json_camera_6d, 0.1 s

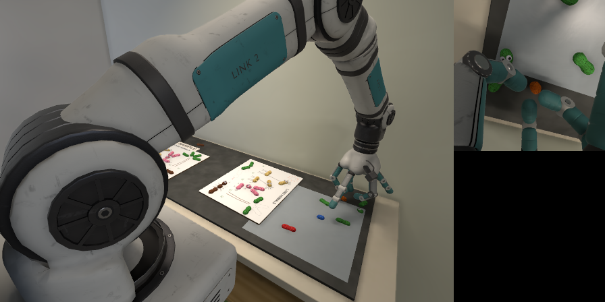R 380 134 704, -3 91 40, -36 -39 85, 21, tips 0 -18 133, 113 -37 129, 11 15 133, -11 15 133, -112 -37 130. Base. Camera 453, 3 -90 -43
{"arm": {"position": [0.380, 0.134, 0.704], "rotation": [-0.934, 0.121, -0.338, -0.357, -0.387, 0.850], "gripper": 0.021, "thumb": [0.000, -0.018, 0.133], "index": [0.113, -0.037, 0.129], "middle": [0.011, 0.015, 0.133], "ring": [-0.011, 0.015, 0.133], "little": [-0.112, -0.037, 0.130]}, "base": [0.000, 0.000, 0.000]}

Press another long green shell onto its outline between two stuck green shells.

{"arm": {"position": [0.425, 0.143, 0.711], "rotation": [-0.963, 0.083, -0.255, -0.266, -0.416, 0.870], "gripper": 0.021, "thumb": [0.000, -0.017, 0.133], "index": [0.113, -0.037, 0.129], "middle": [0.010, 0.015, 0.133], "ring": [-0.011, 0.015, 0.133], "little": [-0.112, -0.037, 0.130]}, "base": [0.000, 0.000, 0.000]}
